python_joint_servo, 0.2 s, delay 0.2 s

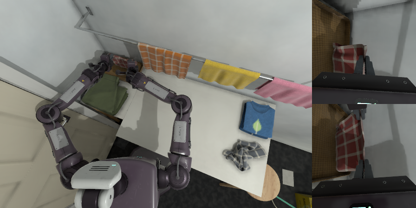R joints 94 12 -102 69 -28 -36 45, 767 51 168, 89 21 -40, 44 -17 88, 3. L joints 106 31 -123 68 -18 -13 27, 824 193 168, 88 -13 -46, 43 -18 88, 5. Torso joints 620. Base. Camera 168 -196 988, 32 8 -94, -1 -100 -9
right.servo_j([1.648, 0.204, -1.773, 1.210, -0.487, -0.620, 0.789])
right.gripper.move(0.003)
left.servo_j([1.854, 0.535, -2.151, 1.187, -0.321, -0.221, 0.463])
left.gripper.move(0.005)
torso.move(0.620)
base.move(0.000, 0.000, 0.000)

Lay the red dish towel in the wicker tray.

right.servo_j([1.603, 0.062, -1.799, 0.886, -0.394, -0.469, 0.692])
right.gripper.move(0.002)
left.servo_j([1.724, 0.364, -2.125, 0.809, -0.271, -0.066, 0.426])
left.gripper.move(0.007)
torso.move(0.621)
